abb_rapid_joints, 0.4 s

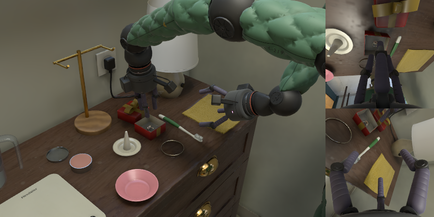R joints -29 16 80 72 44 -53 58, 542 44 110, 87 0 -50, 50 0 87, 95. L joints 1 63 10 50 -12 58 45, 700 130 82, -1 -18 -98, 63 -77 13, 34. Torso joints 265. Camera 109 744 652, 54 -63 -56, -75 -66 2
T_ROB_R: MoveAbsJ [-28.6,15.8,80.4,72.5,44.2,-53.5,58.2], vmax, fine, tool0;
T_ROB_R: g_MoveTo 95.3;
T_ROB_L: MoveAbsJ [0.7,62.8,9.8,50.0,-11.8,57.9,44.5], vmax, fine, tool0;
T_ROB_L: g_MoveTo 34.3;
Set_torso [264.8];

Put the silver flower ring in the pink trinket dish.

T_ROB_L: MoveAbsJ [-2.3,62.2,12.4,52.6,-24.3,56.2,46.6], vmax, fine, tool0;
